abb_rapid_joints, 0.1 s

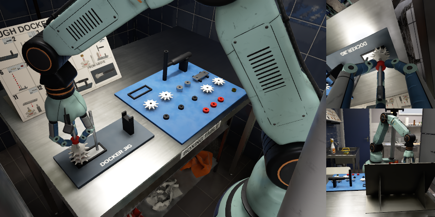R joints -27 22 99 -4 54 -2, 435 220 113, 0 -1 -100, 85 52 -1, 20, tips 0 -18 147, 16 10 146, -15 9 146. Torso joints 283. Base. Camera -13 423 598, 47 -60 -65, -76 -64 4
MoveAbsJ [-26.8,21.6,98.7,-4.5,53.5,-2.1], vmax, fine, tool0;
g_MoveTo 20.3;
Set_thumb [0.0,-17.9,146.7];
Set_index [15.7,9.7,146.2];
Set_middle [-15.4,9.4,146.0];
Set_torso [283.0];
Set_base [0.0,0.0,0.0];

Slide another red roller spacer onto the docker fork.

MoveAbsJ [-26.7,22.8,99.9,-4.6,50.9,-2.0], vmax, fine, tool0;
g_MoveTo 5.5;
Set_thumb [0.0,-14.9,144.9];
Set_index [10.9,7.4,144.2];
Set_middle [-11.3,6.8,144.3];
Set_base [-0.1,0.1,0.0];
